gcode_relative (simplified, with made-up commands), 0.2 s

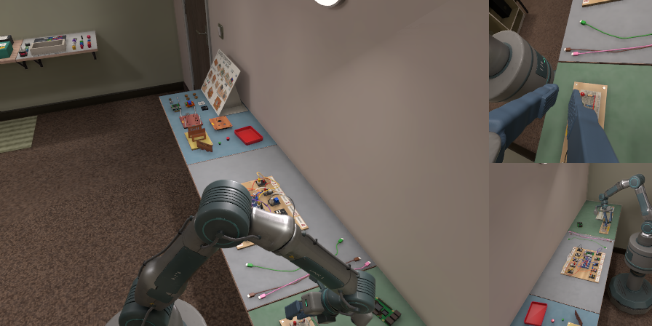R 345 -249 116, -13 55 -83, 81 -42 -41, 22. Base. Camera -148 -598 1063, 54 61 -58, 73 -68 -3

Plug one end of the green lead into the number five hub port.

G91 G1 X3.9 Y18.3 Z-2.4 A3.6 B-2.7 C4.1 S22.0
